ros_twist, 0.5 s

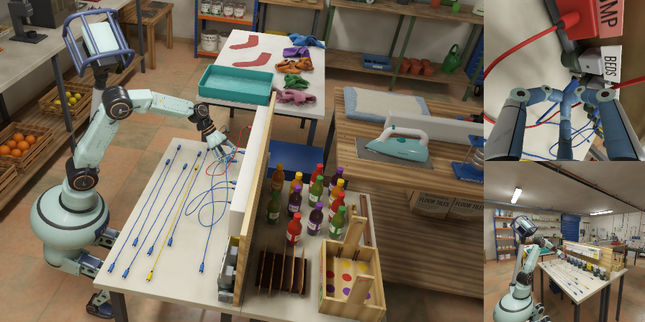R 579 202 86, 64 -22 -73, 35 -77 53, 0, tips 0 -9 133, 5 3 130, -7 6 133. Base. Camera 792 -1214 1165, -9 79 -60, 98 17 8

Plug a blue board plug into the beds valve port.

twist: {linear: {x: 0.043, y: -0.004, z: -0.012}, angular: {x: -0.02, y: -0.03, z: -0.08}}
gripper: {position: 0.000}
thumb: {thumb_x: 0.000, thumb_y: -0.005, thumb_z: 0.007}
index: {index_x: 0.007, index_y: 0.004, index_z: 0.009}
middle: {middle_x: -0.007, middle_y: 0.005, middle_z: 0.011}
cmd_vel: {linear: {x: 0.000, y: 0.000}, angular: {z: 0.000}}
